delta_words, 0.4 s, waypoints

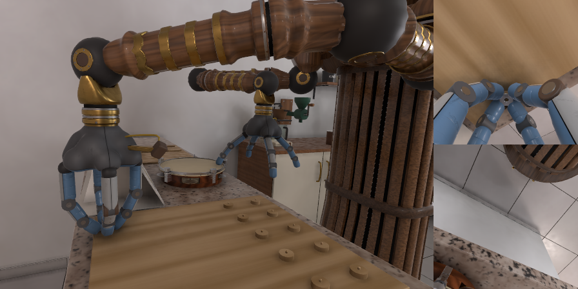R 152 211 861, -3 100 -1, 14 0 -99, 195, tips 0 -137 159, 138 0 162, 0 138 162, -139 0 161. L -198 223 444, 0 100 0, 53 0 -85, 15, tips 0 18 179, 17 0 179, 0 -16 179, -17 0 179. Base. Camera 1121, 1 16 99, 100 -3 0

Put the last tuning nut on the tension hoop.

R down 2 tipright 2t500499500i500500500m500500501r503500503 L right 8 up 32 away 4 ccw 4 close 15t500494497i491500495m500509495r509500495 B500500500
